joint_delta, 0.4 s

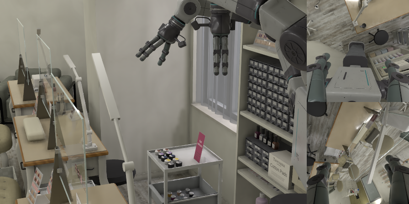R joints -7 136 19 84 -50 64 132, 566 -383 1513, 58 3 -81, 42 85 33, 126, tips 0 -75 146, 12 74 147, -12 74 147. L joints 157 11 -118 72 -27 104 -37, 339 -20 1567, 0 0 -100, 0 -100 0, 126, tips 0 75 145, 12 -74 147, -12 -74 147. Torso joints 409. Camera 431 1316 1842, 7 -96 -28, -100 -7 -1

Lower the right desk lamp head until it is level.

R442509500498460378579500t500500500i500500500m500500500 L500500500502500499501500
